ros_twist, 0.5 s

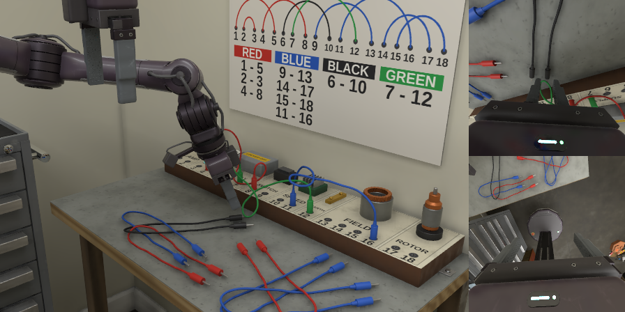R 303 -52 379, 0 0 -100, 0 -100 0, 110. L 624 176 50, 33 -12 -94, 33 94 0, 25. Base. Camera 106 -675 512, 49 80 -34, 85 -52 0

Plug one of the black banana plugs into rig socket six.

right_twist: {linear: {x: 0.000, y: 0.000, z: 0.000}, angular: {x: 0.00, y: 0.00, z: 0.00}}
right_gripper: {position: 0.110}
left_twist: {linear: {x: 0.001, y: 0.002, z: -0.065}, angular: {x: 0.00, y: -0.02, z: 0.03}}
left_gripper: {position: 0.025}
cmd_vel: {linear: {x: 0.000, y: 0.000}, angular: {z: 0.000}}
